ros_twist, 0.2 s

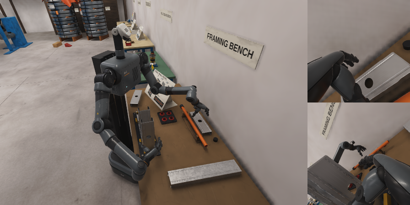R 426 -271 169, -65 76 -2, 76 65 1, 96, tips 17 -18 119, 30 111 121, 6 112 122, -19 112 118. L 642 216 116, -4 2 -100, -77 -64 2, 96, tips 17 18 120, 30 -111 121, 6 -112 122, -18 -112 118. Base. Camera 809 -873 984, -40 71 -57, 88 47 -3

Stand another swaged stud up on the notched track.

right_twist: {linear: {x: 0.000, y: 0.000, z: 0.000}, angular: {x: 0.00, y: 0.00, z: 0.00}}
right_gripper: {position: 0.096}
right_thumb: {thumb_x: 0.000, thumb_y: 0.000, thumb_z: 0.000}
right_index: {index_x: 0.000, index_y: 0.000, index_z: 0.000}
right_middle: {middle_x: 0.000, middle_y: 0.000, middle_z: 0.000}
right_ring: {ring_x: 0.000, ring_y: 0.000, ring_z: 0.000}
left_twist: {linear: {x: 0.030, y: 0.019, z: -0.120}, angular: {x: -0.02, y: -0.06, z: 0.00}}
left_gripper: {position: 0.096}
left_thumb: {thumb_x: 0.000, thumb_y: 0.000, thumb_z: 0.000}
left_index: {index_x: 0.000, index_y: 0.000, index_z: 0.000}
left_middle: {middle_x: 0.000, middle_y: 0.000, middle_z: 0.000}
left_ring: {ring_x: 0.000, ring_y: 0.000, ring_z: 0.000}
cmd_vel: {linear: {x: 0.000, y: 0.000}, angular: {z: 0.00}}
